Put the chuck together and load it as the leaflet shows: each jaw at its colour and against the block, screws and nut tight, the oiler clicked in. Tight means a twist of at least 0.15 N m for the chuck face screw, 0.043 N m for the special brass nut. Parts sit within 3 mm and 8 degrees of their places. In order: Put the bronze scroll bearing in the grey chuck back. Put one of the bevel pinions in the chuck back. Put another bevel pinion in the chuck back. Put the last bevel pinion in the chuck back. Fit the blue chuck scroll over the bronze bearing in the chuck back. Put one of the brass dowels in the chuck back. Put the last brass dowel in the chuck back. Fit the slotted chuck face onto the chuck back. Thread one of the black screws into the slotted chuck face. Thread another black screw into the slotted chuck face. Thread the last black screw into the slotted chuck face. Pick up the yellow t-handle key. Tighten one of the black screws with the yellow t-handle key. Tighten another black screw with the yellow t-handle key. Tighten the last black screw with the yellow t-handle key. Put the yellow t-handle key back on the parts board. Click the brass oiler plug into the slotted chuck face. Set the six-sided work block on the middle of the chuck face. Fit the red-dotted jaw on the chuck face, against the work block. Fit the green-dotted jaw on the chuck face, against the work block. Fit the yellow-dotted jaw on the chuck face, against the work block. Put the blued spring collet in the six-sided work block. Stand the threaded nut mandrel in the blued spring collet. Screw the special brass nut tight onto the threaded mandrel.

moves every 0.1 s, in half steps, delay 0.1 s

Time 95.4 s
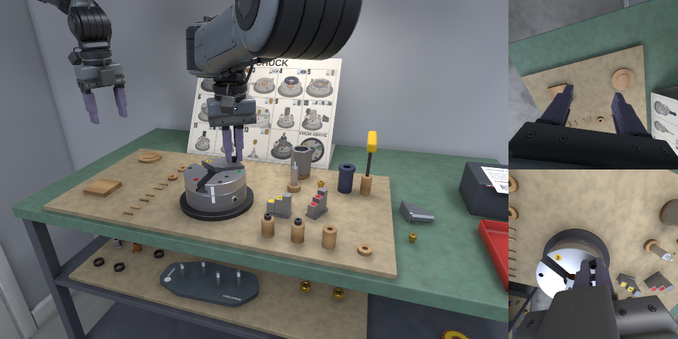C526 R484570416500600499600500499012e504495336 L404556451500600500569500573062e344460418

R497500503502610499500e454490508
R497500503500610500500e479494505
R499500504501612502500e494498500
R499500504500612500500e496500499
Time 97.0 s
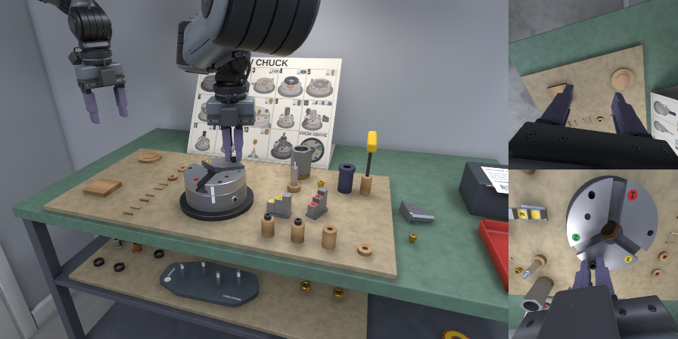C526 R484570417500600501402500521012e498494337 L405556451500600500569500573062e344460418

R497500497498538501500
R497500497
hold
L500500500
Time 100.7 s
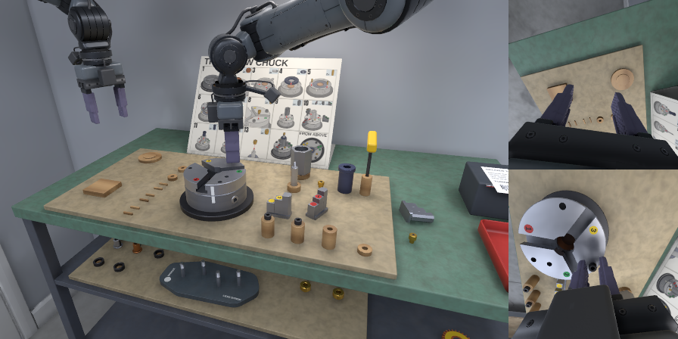C526 R483570417500600501482499598021e536490361 L405556451500600500569500573062e344459418

R500500500500386500500
R500500500500386500500
R500498500500386500500
R498498501498386501500
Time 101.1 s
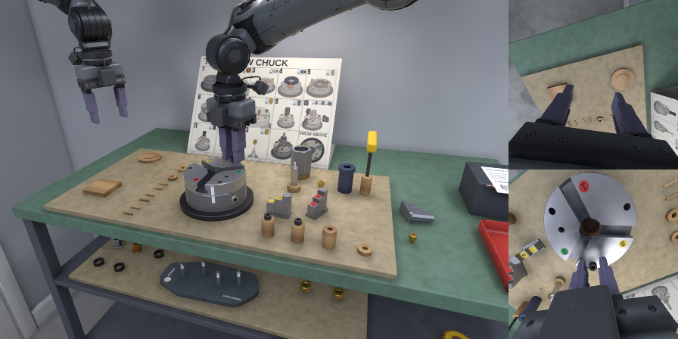C526 R484570417500600500408500539021e543481375 L405556451500600500569500573062e344459418

R500500500500386500500
R500500500500386500500e511472537
R500500500500386500500
R498500501498388501500
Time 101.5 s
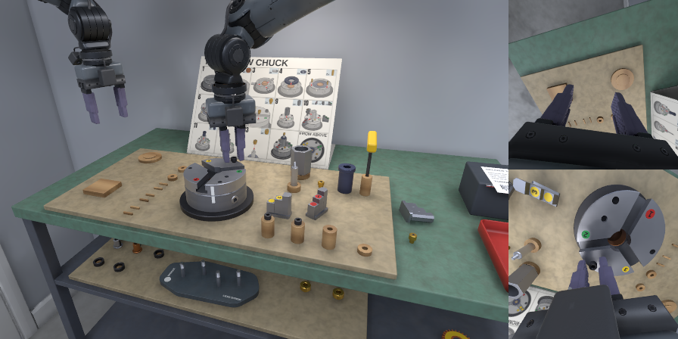C526 R484570417500600500411500454021e546474384 L405556451500600500569500573062e344460418

R501498502500392500500
R500498500500404500500
R499500498498442501500
R498500501498480501479
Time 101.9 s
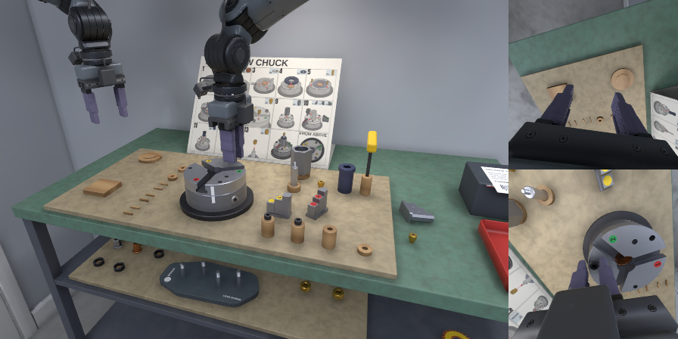C526 R484570417500600500458500409021e546468391 L405556451500600500569500573062e344460418

hold
hold
hold
hold
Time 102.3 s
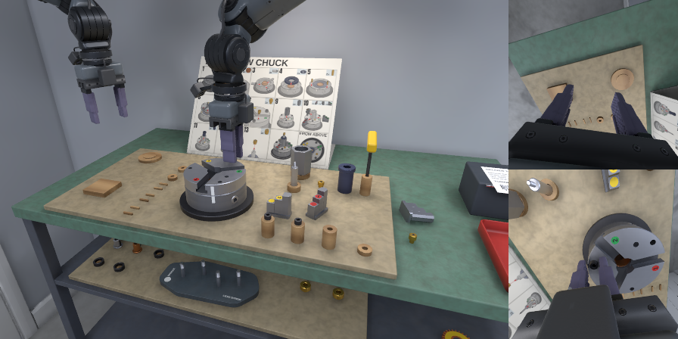C526 R483570417500600499460499408013e545468391 L405556451500600500569500573062e344460418

hold
R501500502502506499500
R501500502502528499500
R501500502500554500500
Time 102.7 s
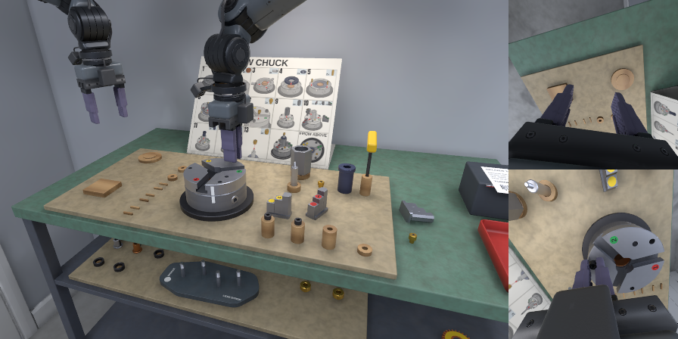C526 R483570417500600500451500413012e546469390 L405556451500600500569500573062e344460418

R501502502500582500500
R500502500500602500500
R500502500500610500500
R500502500500612500500e494538453
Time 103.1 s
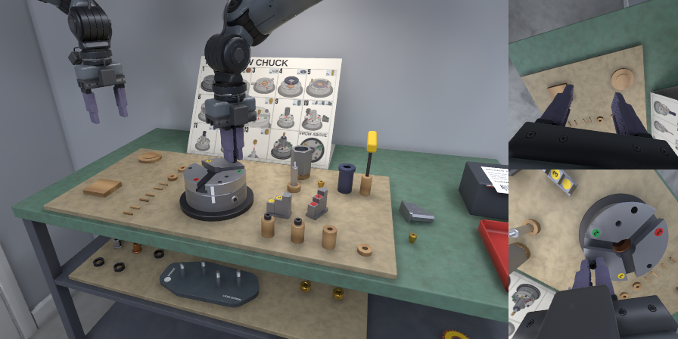C526 R484570417500600500406500467012e545475383 L405556451500600500569500573062e344460418

R499502498500612500500
R497502499500612500500
R497502499500612500500
R496502499500614500500
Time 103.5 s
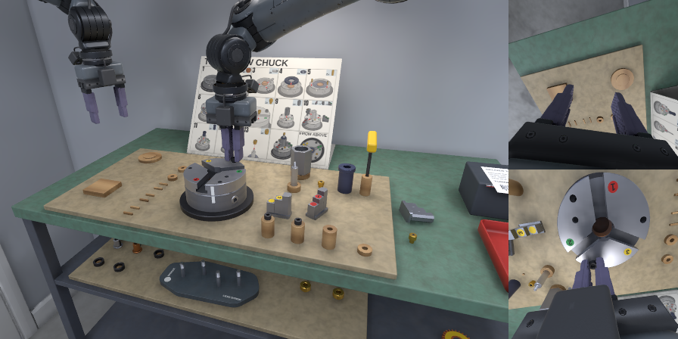C526 R484570417500600500413501550012e543483374 L405556451500600500569500573062e344460418

R496502499501612502500
R494502500501612502500
R494502500500612500500e466530444
R494502502501612502500
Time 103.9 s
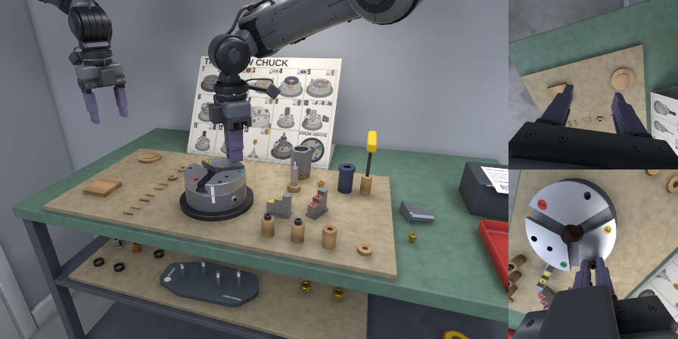C526 R484570417501600500482500598012e537489363 L405556451500600500569500573062e344460418

R492502503501614502500
R492502503501614502500
R493502505503612501500
R493502505503612501500
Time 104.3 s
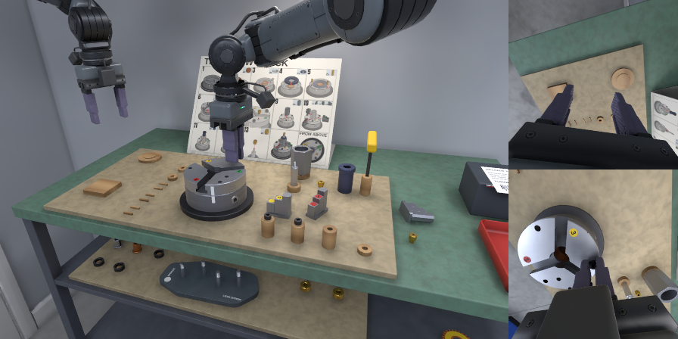C526 R484570416501600500554500584012e531493353 L405556451500600500569500573062e344460418

R496502506501614502500
R496502506501614502500
R498502505503612501500
R498502505503612501500
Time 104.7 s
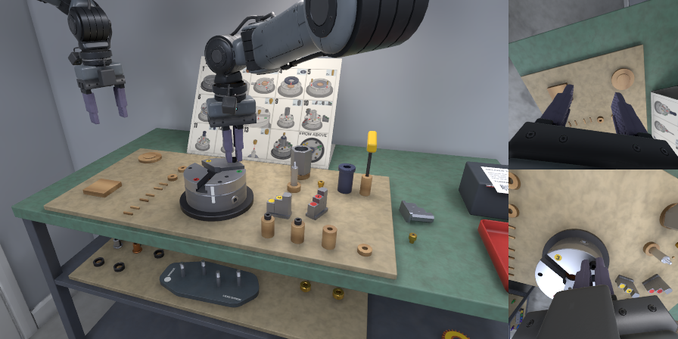C526 R484570416501600499599500513011e524495343 L405556451500600500569500573062e344460418

R498502505501614502500
R499502504501612502500
R499502504502612499500
R499502504502614499500
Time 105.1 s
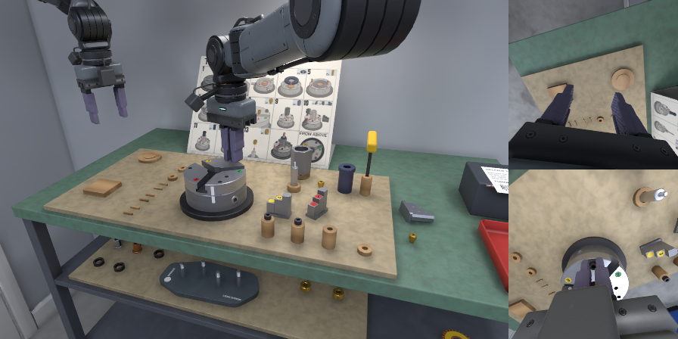C526 R484570416500600499567499426011e518496336 L404556451500600500569500573062e344460418

R499502504502614499500
R499502504500612500500
R499502503503612501500e482500496
R501502502502612499500
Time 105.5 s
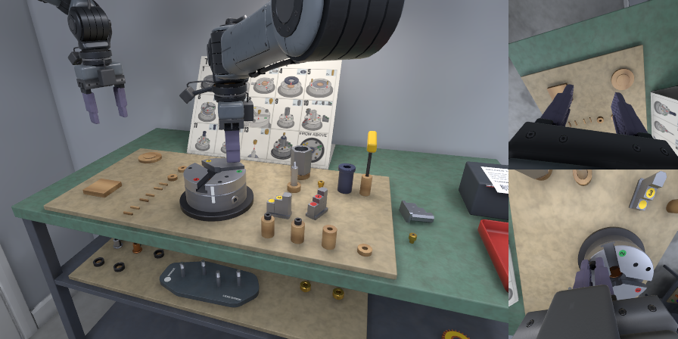C526 R484570417500600500487500401011e514496334 L404556451500600500569500573062e344460418

R501502502500612500500
R501502502500612500500
R501502502502612499500
R501502502502614499500e463496509
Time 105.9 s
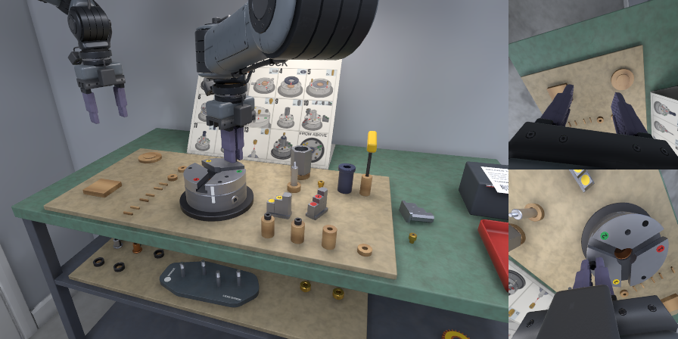C526 R484570417500600500416500445011e508496335 L404556451500600500569500573062e344460418

R498502501500612500500
R498502501500608500500
R498502501500592500500e463494509
R498502501500570500500e486498503
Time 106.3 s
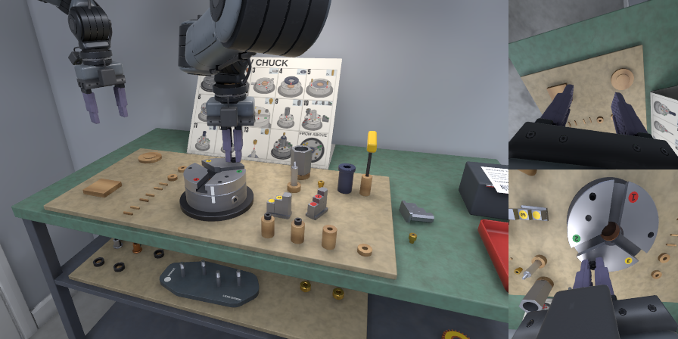C526 R484571417500600500401500514011e500495337 L405556451500600500569500573062e344460418

R498502501500538500500
hold
hold
R498502501500498500510
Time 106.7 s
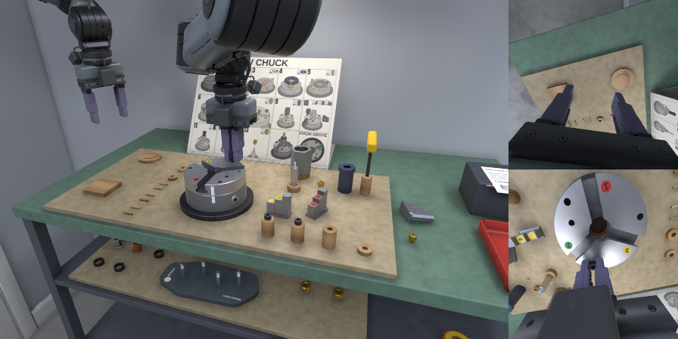C526 R484571417500600500407500538011e498494338 L405556451500600500569500573062e344460418

hold
hold
hold
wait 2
R498500501500492500500
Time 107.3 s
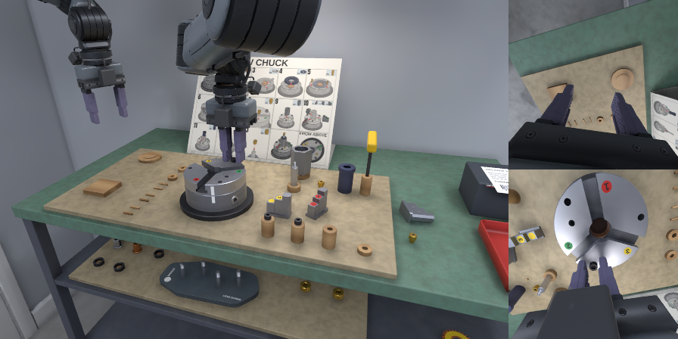C526 R484571417500600500407500537021e498494338 L404556451500600500569500573062e344460418

R500498500500458500500e501500497
R501498502501418502500
R499500503501396502500
R502500499502388499500
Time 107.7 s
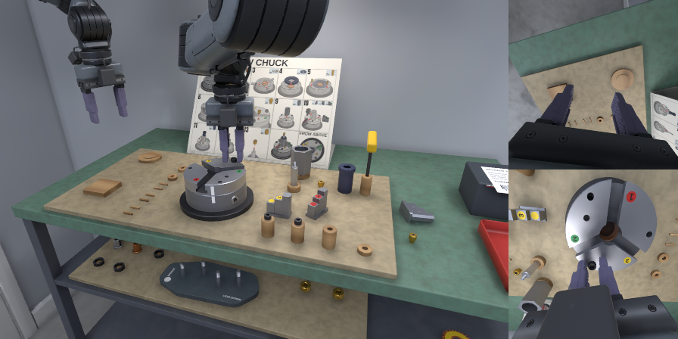C526 R483571417500600500400500496021e500495337 L404556451500600500569500573062e344460418

R500500500502386499500
R500500500500386500500
R501500502500386500500
R500500500501386502500
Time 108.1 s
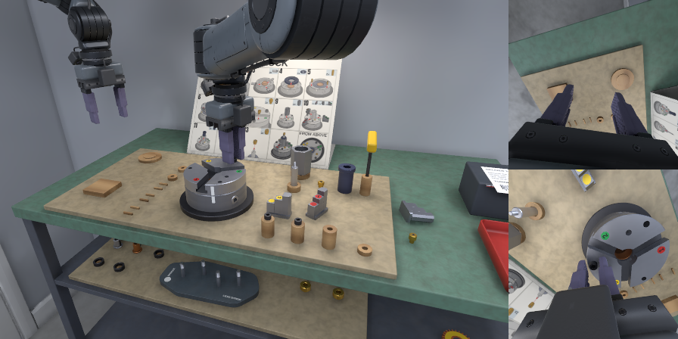C526 R484571417501600500449501414021e511496335 L405556451500600500569500573062e344460418

R499500498499386503500
R500500500498386501500
R501500502500388500500
R500500500500386500500
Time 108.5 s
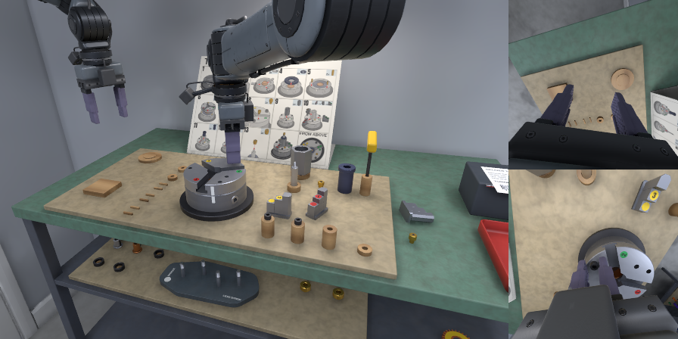C526 R484571417501600500533500406021e516496335 L405556451500600500569500573062e344460418

R500500500501386502500
R500500500499386503500
R500500500498386501500e521500522
R500500500500386500500
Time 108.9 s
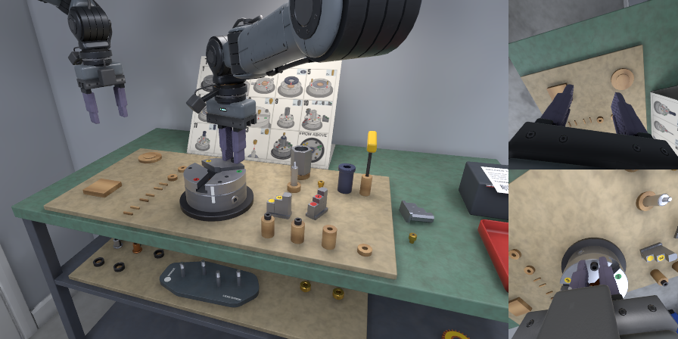C526 R483571417500600500594500466021e521496338 L404556451500600500569500573062e344460418

R501500502500386500500
R497500499498388501500
R500500500498386501500
R500500500500386500500
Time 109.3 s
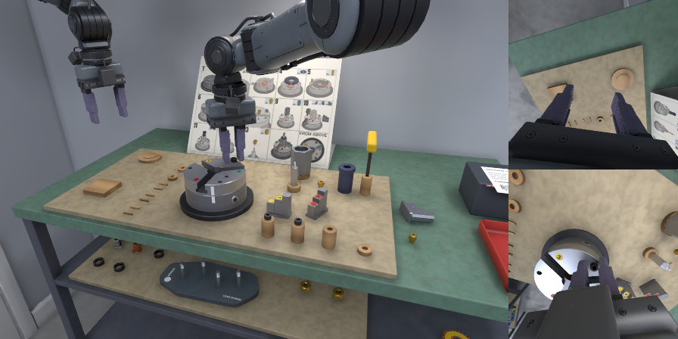C526 R484571417500600500586500551021e525495345 L404556451500600500569500573062e344460418

R500500500500386500500
R498500501498386501500e536482560
R501500502498386501500
R501500502500388500500
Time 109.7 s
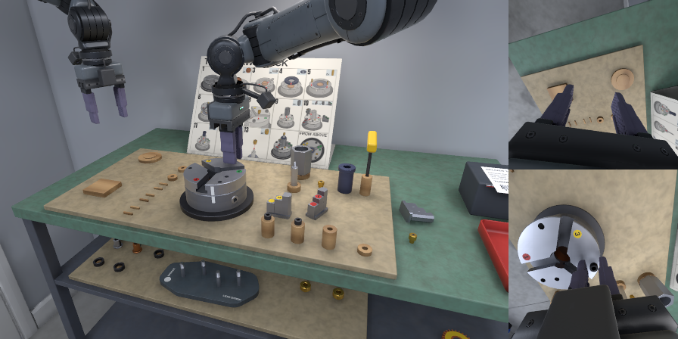C526 R484571417500600500515500599021e533491357 L405556451500600500569500573062e344459418

R499500498500388500500
R500500500498386501500
R501500502498386501500
R500500500500386500500
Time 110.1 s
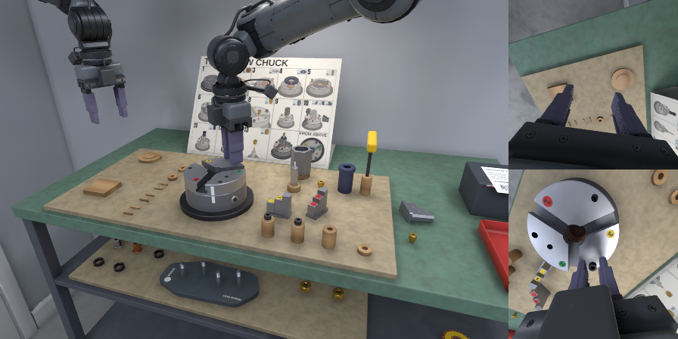C526 R484571417500600500442500582021e539487367 L405556451500600500569500573062e344460418

R497500499500386500500
R498500501500386500500
R501498502500386500500e514472540
R500498500498386501500
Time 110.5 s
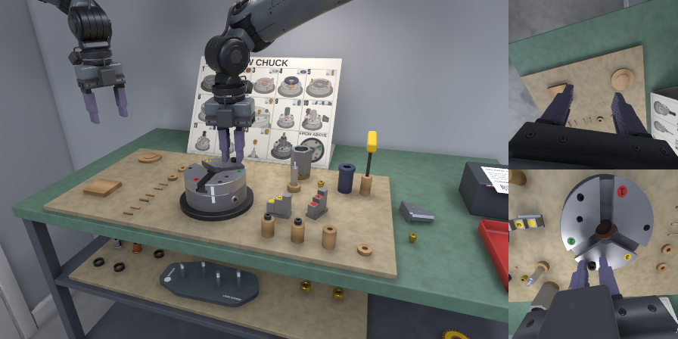C526 R484571417500600501400500497021e545478380 L405556451500600500569500573062e344460418

R499500498498386501500
R498500501500388500500
R500500500500392500500
R500500500500404500500
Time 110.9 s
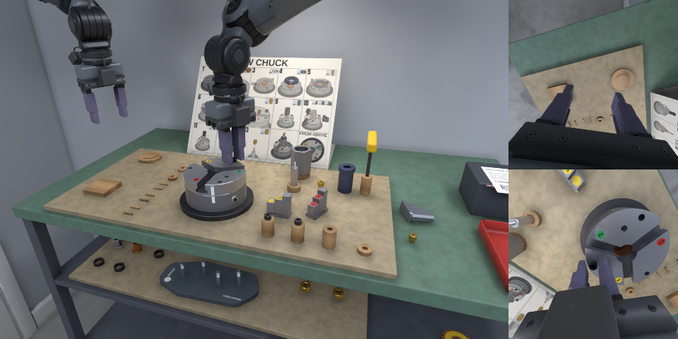C526 R483571417500600500430500429021e546473386 L405556451500600500569500573062e344460418

R500500500500442500500
R500500500498480501479
hold
hold
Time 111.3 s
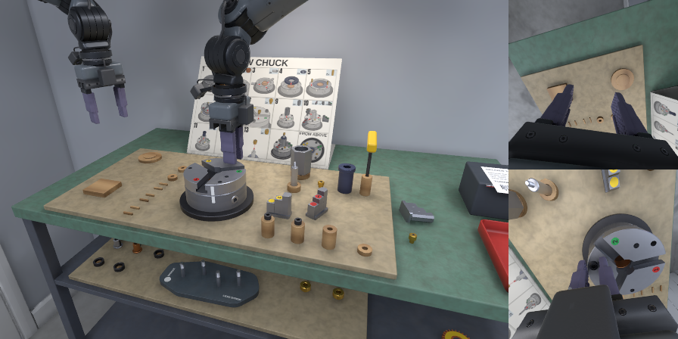C526 R484571417500600500460500408021e545468391 L405556451500600500569500573062e344460418

hold
hold
hold
R501500502502506499500
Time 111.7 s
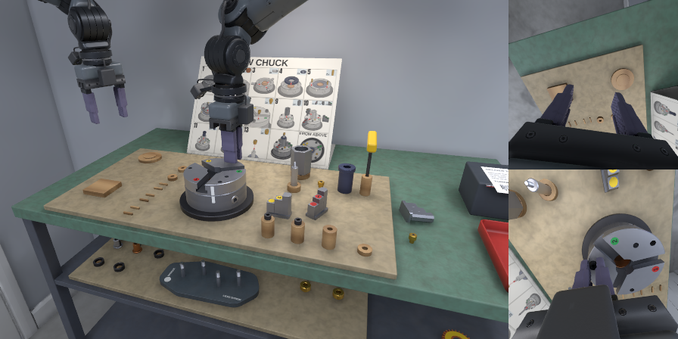C526 R484571417500600499459500409012e545469391 L405556451500600500569500573062e344460418

R501500502502528499500
R501500502500554500500
R501500502500582500500
R500500500501602502500
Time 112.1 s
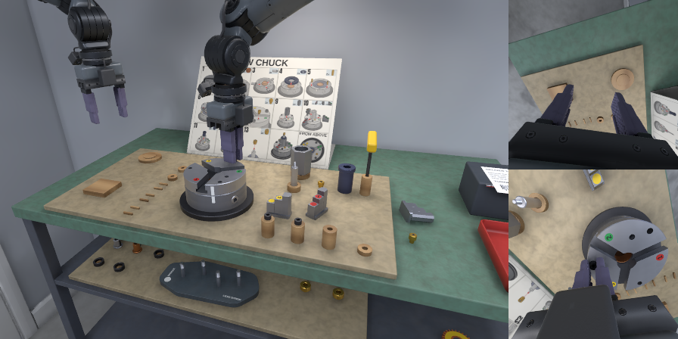C526 R484571417500600500434500425012e546470389 L405556451500600500569500573062e344460418

R500500500501610502500
R498500501500612500500e490536455
R498500501500612500500
R497500499500612500500
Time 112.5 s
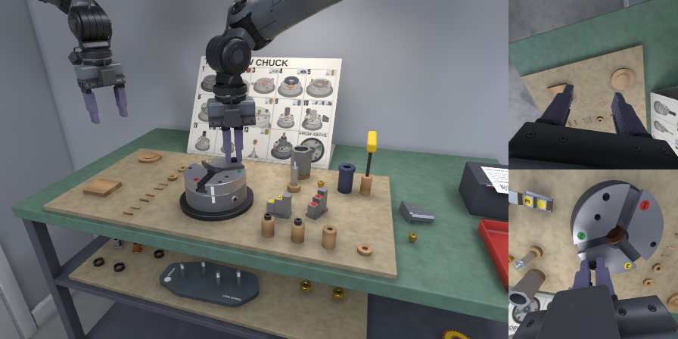C526 R484571417500600500400500510012e544479378 L405556451500600500569500573062e344460418

R497500499500612500500
R496500499500612500500
R496500499501612502500
R496500499501612502500
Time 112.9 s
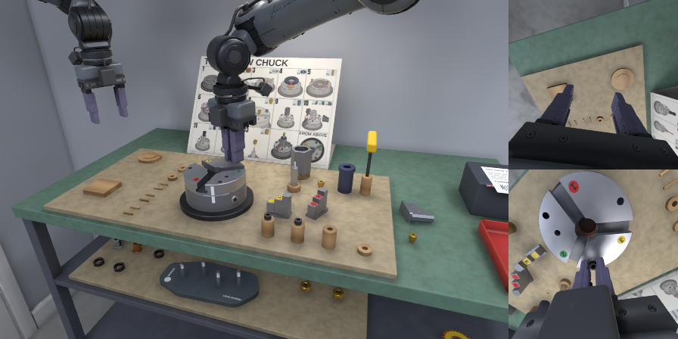C526 R484571417501600500442500582012e540486368 L405556451500600500569500573062e344460418

R494500502501614502500
R494500502501612502500e461530444
R494500502501612502500
R494500502501612502500
